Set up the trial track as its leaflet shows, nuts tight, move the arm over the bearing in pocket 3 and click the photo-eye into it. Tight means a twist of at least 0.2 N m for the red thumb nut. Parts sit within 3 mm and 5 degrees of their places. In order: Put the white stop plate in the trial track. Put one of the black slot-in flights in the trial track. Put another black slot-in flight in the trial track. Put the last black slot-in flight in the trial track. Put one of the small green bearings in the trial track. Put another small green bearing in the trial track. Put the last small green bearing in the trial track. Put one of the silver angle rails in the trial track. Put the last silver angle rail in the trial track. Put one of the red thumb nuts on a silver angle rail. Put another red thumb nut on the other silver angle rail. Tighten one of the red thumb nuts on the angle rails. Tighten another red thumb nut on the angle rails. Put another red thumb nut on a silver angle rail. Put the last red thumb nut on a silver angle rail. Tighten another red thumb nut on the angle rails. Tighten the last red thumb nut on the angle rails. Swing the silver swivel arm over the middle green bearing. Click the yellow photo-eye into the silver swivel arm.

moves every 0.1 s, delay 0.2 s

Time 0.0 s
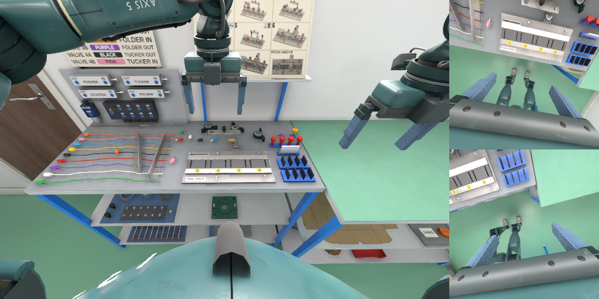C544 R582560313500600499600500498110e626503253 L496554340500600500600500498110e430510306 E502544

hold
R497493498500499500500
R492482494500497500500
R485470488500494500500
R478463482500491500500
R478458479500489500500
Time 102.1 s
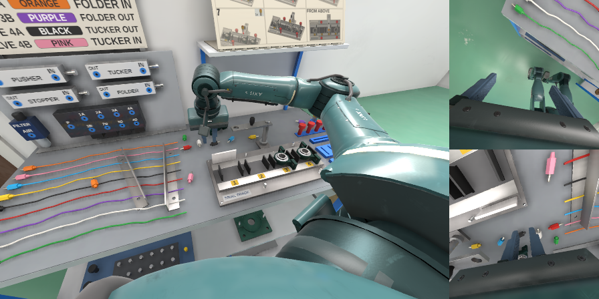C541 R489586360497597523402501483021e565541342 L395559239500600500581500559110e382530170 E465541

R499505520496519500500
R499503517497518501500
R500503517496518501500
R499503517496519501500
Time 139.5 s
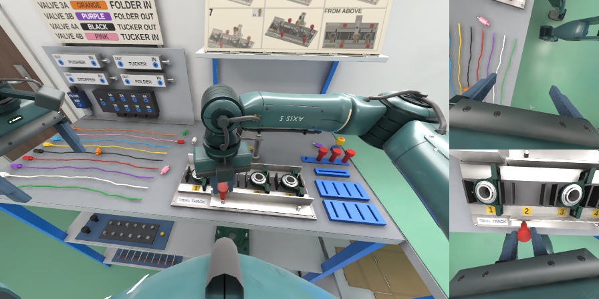C541 R501586308501600500598499517026e576537311 L421559300500600500492500400110e371529250 E500541

R500511500500500501500
R501514500
R501512500500504500500
R500508501500523500500
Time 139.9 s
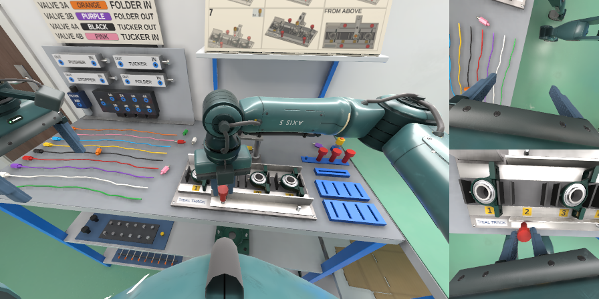C541 R502588307501600500599499517026e576538311 L421559300500600500492500400110e371529250 E500541

R500503500500544500500
R500503500500556500500
R500503500500558500500
R500503500500559500500
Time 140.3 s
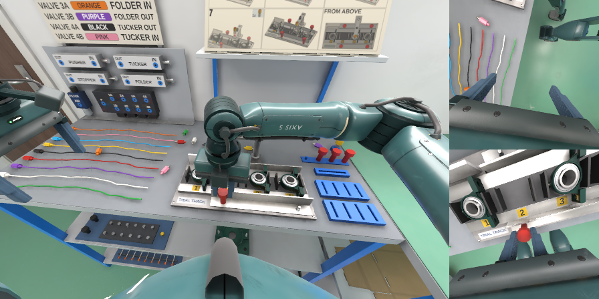C541 R501590308500600500597499476026e576540311 L421559300500600500492500400110e370529250 E500541

R500503500500555500500e499497500
R500503500500536500500
R500503500500515500500
hold
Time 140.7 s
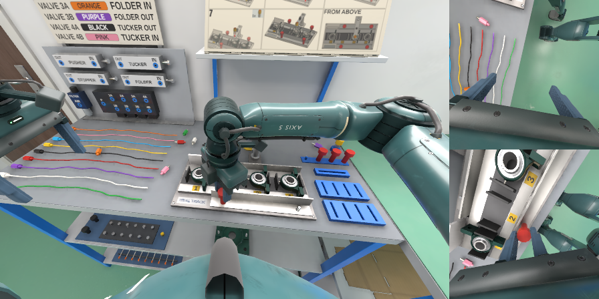C541 R501591308501600500552500414026e576540311 L421560300500600500492500400110e370529250 E500541

hold
R500503500500500500514
R500503500500500500508
hold
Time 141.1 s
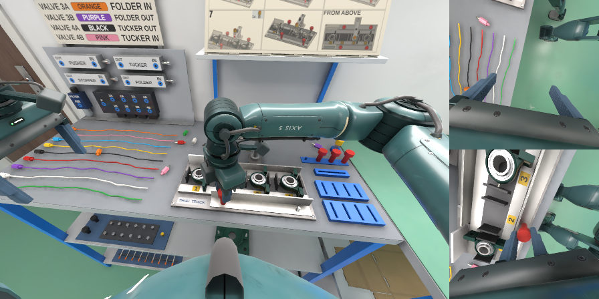C541 R501591308501600500546500411026e576539311 L421560300500600500492500400110e370529250 E500541

hold
R500497500
R501487501
R505478503
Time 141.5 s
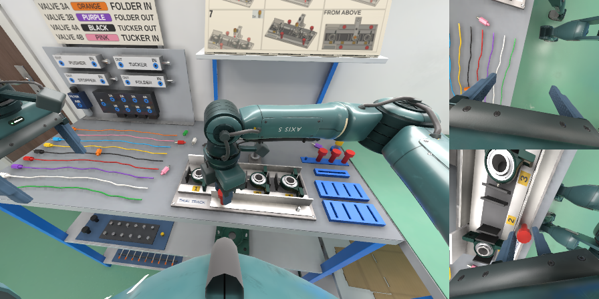C541 R501592308501600500546500411034e576540311 L421560300500600500492500400110e370529250 E500541

R521483510
R537494519
R547501524500501500500
R549502525
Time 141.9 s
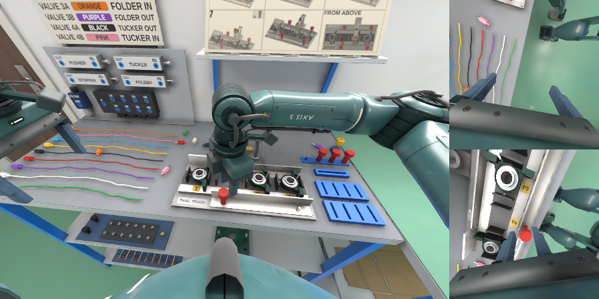C541 R507585311501600500546500411034e580537310 L421560300500600500492500400110e371529250 E500541

R548503525
R548503525500501499500
R548503524
R549502525500501500500
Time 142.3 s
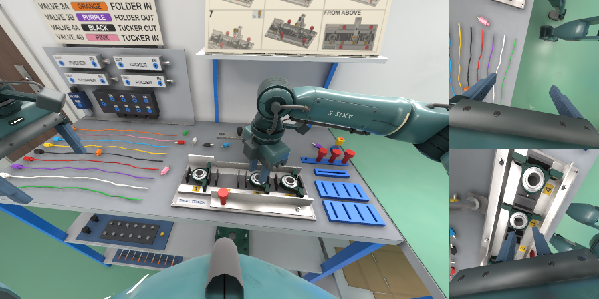C541 R527586321500600500546500411034e597538303 L421560300500600500492500400110e370529250 E500541

R549502525500501500500
R548503525
R548503525
R548503525500501500500
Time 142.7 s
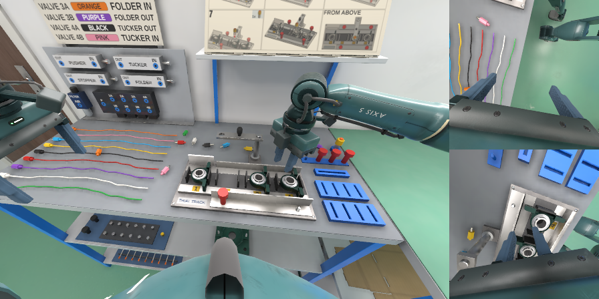C541 R547587331500600499544499410034e610540294 L421560300500600500492500400110e370529250 E500541

R548502524
R548503524500501499500
R548503525500501499500
R546503524
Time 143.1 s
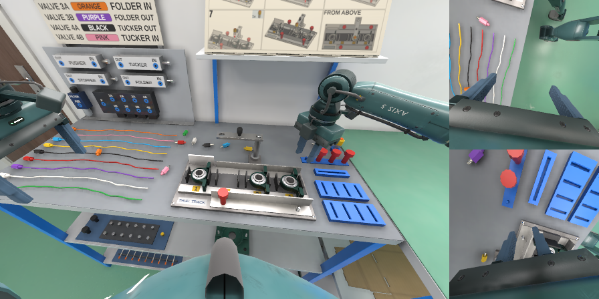C541 R567588342500600499543499410034e617541288 L421560300500600500492500400110e370529250 E500541

R537502519501501500500
R527502514
R515501508
hold
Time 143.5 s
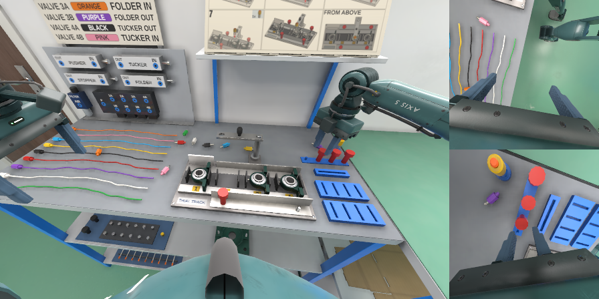C541 R584590351500600499542499409034e619541285 L421560300500600500492500400110e370529250 E500541

hold
hold
hold
R500505500 L510499501500501500495
R499511500e501500500 L521499502500503500486
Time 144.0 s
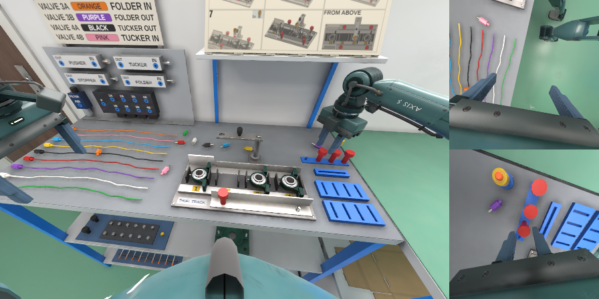C541 R587590352500600499542499409034e619541285 L421560300500600500492500400110e370529250 E500541

R500514500 L535504503500504500500e511483523
R500511500500500500466 L544510504500505500490e515479529
R500506500 L549513504500506500500e519477534
R500500500 L550515504500507499489
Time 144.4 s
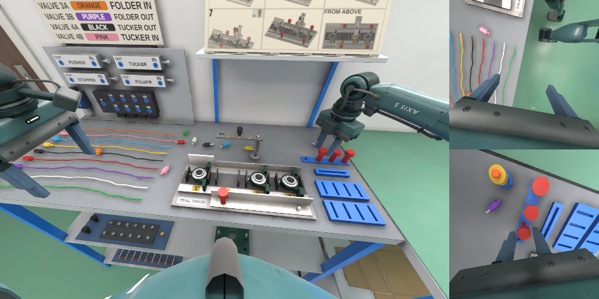C541 R587593352500600499542499409034e619541285 L429560301500600500489500401096e373525255 E500541

R499491500 L550515504500507499500
R497482499500497500500 L550514504500506499489
R493483497500491500500 L550514504500506499500
R489491496500485500500 L550515504500506499490
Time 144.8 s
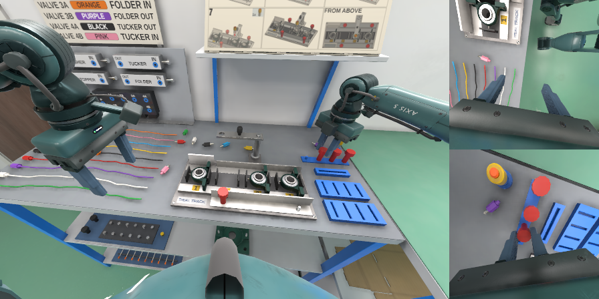C541 R587594352501600499542499409026e619541285 L447565302500600500481500402076e382516271 E500541

R489497496499481500500 L551515505500507499500e542489536
R488498495499480500500 L551515505500507499490
R488497495500481500500 L550514505500506500500
R487497495500481500500 L550514505500506500490
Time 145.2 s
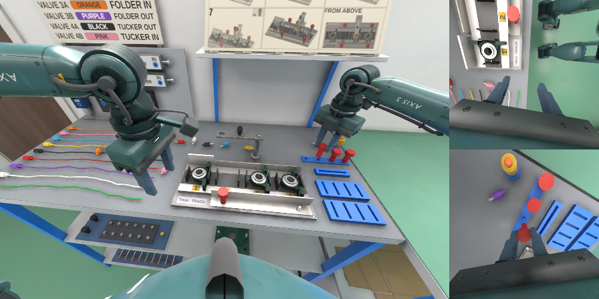C541 R583588351501600499559499419026e619540286 L470571304500600499471499404057e398511287 E500541

R488498495500481501500 L549514505501506499500
R488498495500481501500 L546515504501506499497
R488498495500481500500 L533516503500504499500
R487498495500481500500 L520517502500503499500
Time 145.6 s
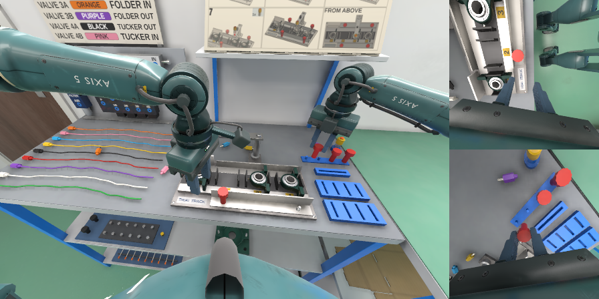C541 R578587349501600499579499438026e618539286 L491577306499600499462499407039e418510299 E500541

R487497495500481500500 L507512501
R487497495500481500500
R488498495500481500500e497495503 L500500500
R487498495500481500500
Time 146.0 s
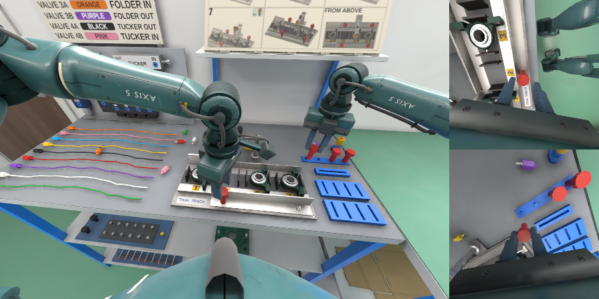C541 R573586347500600499593499463026e618539287 L501583307500600499458499409036e427513304 E500541

R487497495500481500500
R487498495500481500500
R488498495500481500500
R488498495500481500500
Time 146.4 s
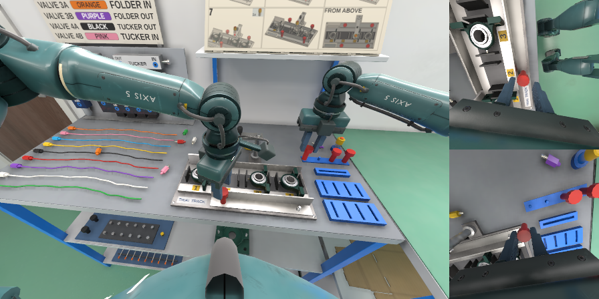C541 R568585344501600499599499490026e616538288 L501583307500600500458500409036e427513304 E500541

R488498495500481500500
R488498495500481500500
R487498495500481500500
R487498495500481500500
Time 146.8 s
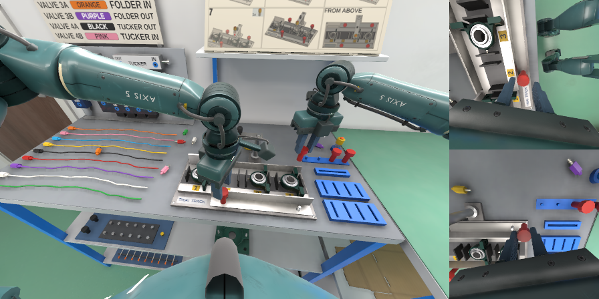C541 R563584342501600499598499517026e615538290 L501583307500600500458500409036e427513304 E500541

R488498495500481500500
R489499496499482500500
R491503497499486500500
R493507498500491500500
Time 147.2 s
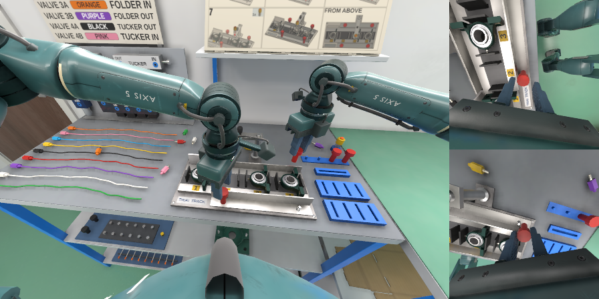C541 R557583340501600500590499544026e613538291 L501583307500600500458500409036e427513304 E500541

R497506498
hold
R501500500500500500500
hold
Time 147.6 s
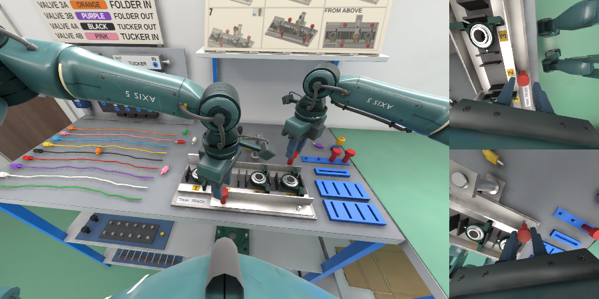C541 R554585339501600499582500557026e612539293 L501583307500600500458500409036e427513304 E500541

hold
R500505500 L501506501
R500511500 L502512501
R500514500 L501514501
R500511501 L500512501
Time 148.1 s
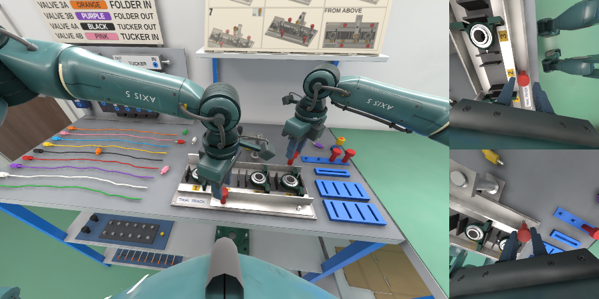C541 R555586339501600499582500557026e612539292 L501584308500600500458500409036e427513304 E500541

R499507500 L500507500
hold
R500502500
L500501500
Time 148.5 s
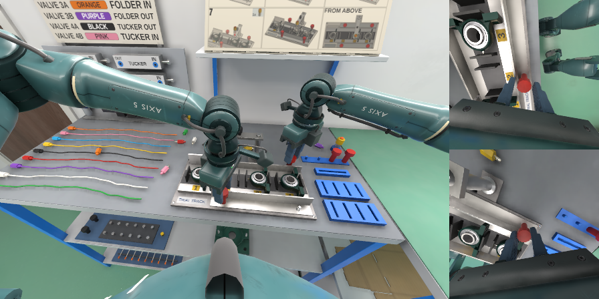C541 R555590339501600499582500557026e612541292 L501589308500600499458500409036e428516305 E500541

L500501500500499500463
L500500500
hold
hold
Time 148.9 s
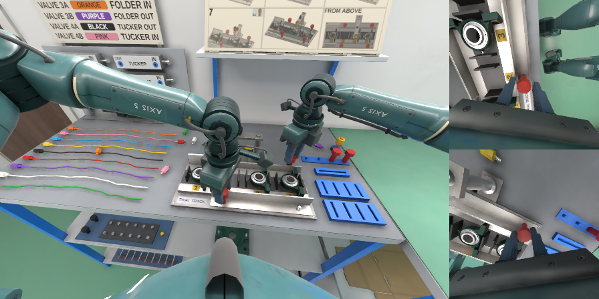C541 R555590339501600499582500557026e612541292 L501589308500600500459500409031e428516306 E500541

R500502500500503500500 L500500500500504500500
R500502500500522500500 L500500500500522500500
R500502500500543500500 L500500500500542500500
R500502500500554500500e501498500 L500500500500553500500
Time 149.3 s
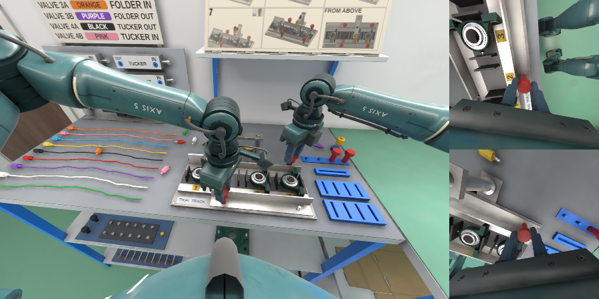C541 R555590339501600499585500553026e612541292 L501589308500600500454500411026e428516306 E500541

R500502500500556500500 L500500500500556500500
R500502500500556500500 L500500500500556500500
R500502500500557500500 L500500500500556500500
R500502500500557500500 L500499500500555499500e498504500
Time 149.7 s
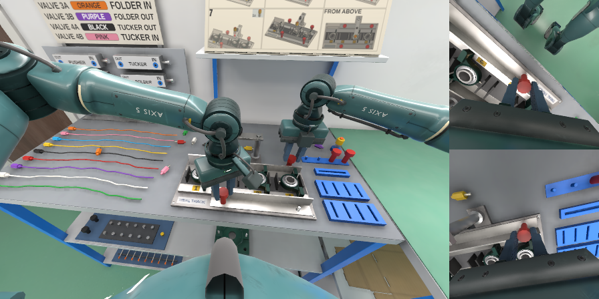C541 R555590339501600499598499481026e612541292 L501589308500600499406500467026e428520307 E500541

R500502500500557500500e500499501 L500499500500555499500
R500502500500556500500 L501499500500554499500
R500502500500556500500 L501499500500555499500
R500502500500556500500 L501499500500555499500
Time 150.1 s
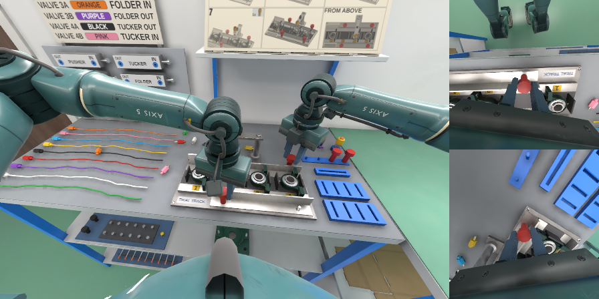C541 R555590339500600499554499416026e612541292 L501589308499600500410500544026e427522307 E500541

R500501500500557500500 L501499500500556499500
R500501500500557500500 L501499500500556499500
R500501500500556500500e500498501 L501499500500555499500
R500501500499556500500 L501499500499555499500
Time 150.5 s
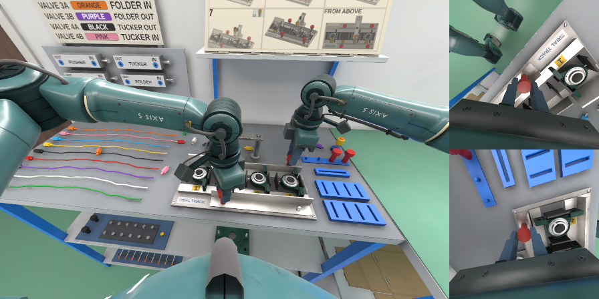C541 R555590339500600499476500403026e613541292 L501589308499600500469500595026e427526308 E500541

R500501500499556500500 L501499500499555499500
R500501500500555500500 L501499499499555499500
R500501500500555500500 L501499499499555499500
R500501500500556500500e500498501 L501499499499555499500
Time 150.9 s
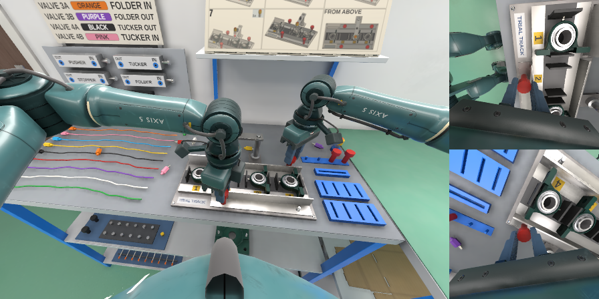C541 R555591339501600499413500450026e613541292 L501590308499600500546500589026e427529308 E500541

R500501501500556500500 L501499499499555499500
R500501501500556500500 L501499499499555500500
R500501501500555500500 L501499499499555500500
R500501500500556500500 L501499499499556499500
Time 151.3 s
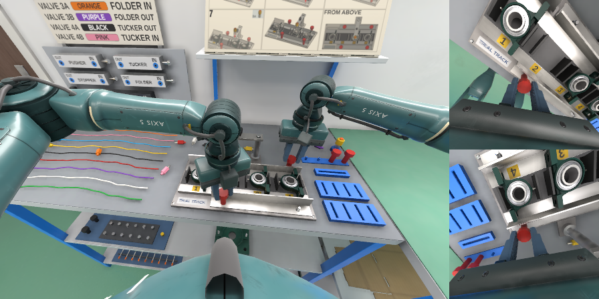C541 R555591339501600499404501527026e613541292 L501590308500600500595500530026e426532309 E500541

R500501500500556500500e500497500 L501499499499555500500e500501500
R500501500500556500500 L501499499500555500500
R500501500500556500500 L501499499499555499500
R500501500500556500500 L501499499499556500500
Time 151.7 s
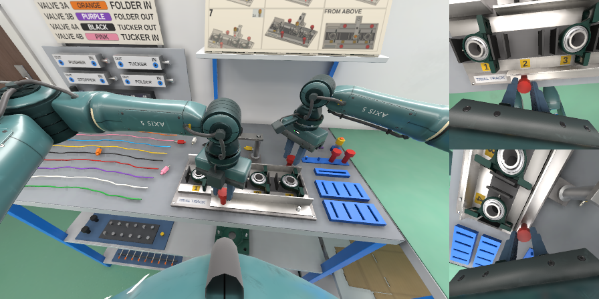C541 R555590339501600499453501588026e613540292 L501589308500600500588500453026e426533309 E500541

R500501500500552500500 L500499499500552500500
R500501500500533500500 L500499499500533499500
R500501500500513500500 L500499499499513500500
hold
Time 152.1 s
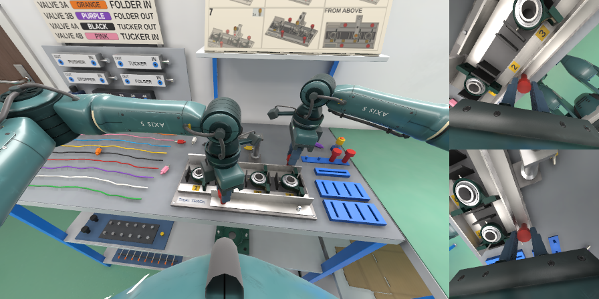C541 R555590339501600499526501596026e613540292 L501589308500600500532500405026e426535309 E500541

hold
R500501500500500500514 L500499499500500500514
R500501500500500500507 L500499499500500500508
L500499500
